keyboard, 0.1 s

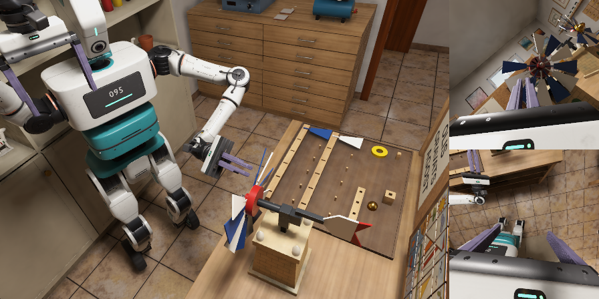R -408 372 597, 0 100 0, -75 0 -66, 128. L 12 627 568, 61 -33 -73, -45 61 -65, 9. Base. Camera 888, -5 69 72, 100 8 0

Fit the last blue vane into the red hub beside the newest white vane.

L> d16 f7 w22 q1 j4
